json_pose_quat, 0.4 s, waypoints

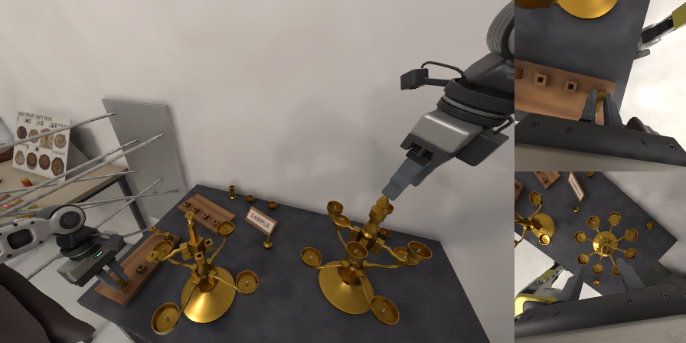R 333 -298 369, 19 7 -98, 34 -94 0, 59. L 457 274 56, -13 -23 -96, -87 50 -1, 13. Base. Head -11 33. Camera 128 -17 557, 82 -16 -54, -19 -98 0
{"right": {"position": [0.333, -0.298, 0.369], "rotation": [0.018, -0.980, -0.172, -0.099], "gripper": 0.059}, "left": {"position": [0.457, 0.274, 0.056], "rotation": [0.113, 0.495, -0.859, 0.068], "gripper": 0.013}, "base": [0.000, 0.000, 0.000], "head": [-0.193, 0.573]}

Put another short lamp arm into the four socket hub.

{"right": {"position": [0.333, -0.299, 0.369]}, "left": {"position": [0.457, 0.274, 0.049], "rotation": [0.107, 0.495, -0.859, 0.067], "gripper": 0.000}}
